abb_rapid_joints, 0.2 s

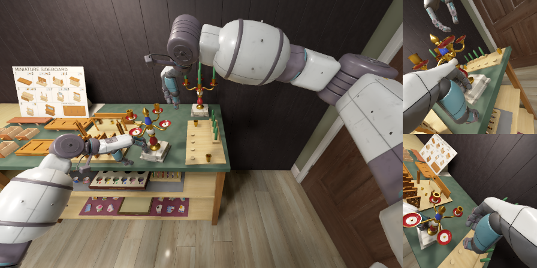R joints 120 49 -79 112 63 -82 61, 757 -157 280, 1 0 -100, 100 2 1, 31, tips 21 32 153, 34 83 155, 9 84 155. L joints 65 28 -31 94 79 -65 -42, 770 41 43, 13 -34 -93, -30 88 -36, 61, tips 22 -17 153, 30 -99 155, 6 -99 155. Torso joints 417. Base. Head -24 40. Camera 218 -36 559, 71 -32 -64, -41 -91 0
T_ROB_R: MoveAbsJ [120.4,49.3,-79.1,111.9,62.6,-82.4,60.9], vmax, fine, tool0;
T_ROB_R: g_MoveTo 30.8;
T_ROB_R: Set_thumb [21.0,32.2,152.9];
T_ROB_R: Set_index [33.7,83.2,154.5];
T_ROB_R: Set_middle [9.4,83.7,154.8];
T_ROB_L: MoveAbsJ [65.4,28.4,-30.8,94.1,79.3,-65.2,-41.6], vmax, fine, tool0;
T_ROB_L: g_MoveTo 61.1;
T_ROB_L: Set_thumb [21.5,-17.3,153.2];
T_ROB_L: Set_index [29.7,-98.9,154.9];
T_ROB_L: Set_middle [5.8,-98.8,154.7];
Set_torso [416.6];
Set_base [0.0,0.0,0.0];
Set_head [-24.2,39.5];

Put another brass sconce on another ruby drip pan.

T_ROB_R: MoveAbsJ [116.6,54.7,-79.4,116.8,61.9,-78.3,57.9], vmax, fine, tool0;
T_ROB_R: g_MoveTo 30.7;
T_ROB_R: Set_thumb [21.0,31.7,152.9];
T_ROB_R: Set_middle [9.5,83.6,154.8];
T_ROB_L: MoveAbsJ [66.0,28.1,-32.1,92.7,78.3,-66.4,-40.8], vmax, fine, tool0;
T_ROB_L: g_MoveTo 57.1;
T_ROB_L: Set_thumb [21.5,-16.7,153.2];
T_ROB_L: Set_index [29.7,-98.7,154.9];
T_ROB_L: Set_middle [5.7,-90.7,154.9];
Set_base [-0.1,0.0,0.0];
